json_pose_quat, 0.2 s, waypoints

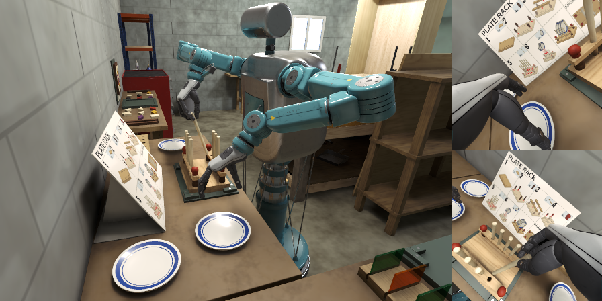R 407 41 242, -28 15 -95, 96 12 -26, 2, tips 15 38 124, 24 54 125, 6 57 125. L 401 369 106, 0 0 -100, -100 0 0, 96, tips 15 12 123, 21 -106 124, 4 -106 125. Base. Camera 605 1008 516, -30 -87 -39, -95 32 1
{"right": {"position": [0.407, 0.041, 0.242], "rotation": [0.154, -0.663, -0.731, 0.039], "gripper": 0.002, "thumb": [0.015, 0.038, 0.124], "index": [0.024, 0.054, 0.125], "middle": [0.006, 0.057, 0.125]}, "left": {"position": [0.401, 0.369, 0.106], "rotation": [0.001, 0.708, -0.707, -0.001], "gripper": 0.096, "thumb": [0.015, 0.012, 0.123], "index": [0.021, -0.106, 0.124], "middle": [0.004, -0.106, 0.125]}, "base": [0.000, 0.000, 0.000]}

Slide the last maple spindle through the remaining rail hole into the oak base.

{"right": {"position": [0.386, 0.042, 0.239], "rotation": [0.144, -0.665, -0.732, 0.038], "gripper": 0.000, "thumb": [0.014, 0.047, 0.122], "index": [0.023, 0.050, 0.123], "middle": [0.006, 0.051, 0.122]}, "left": {"position": [0.401, 0.369, 0.105]}}
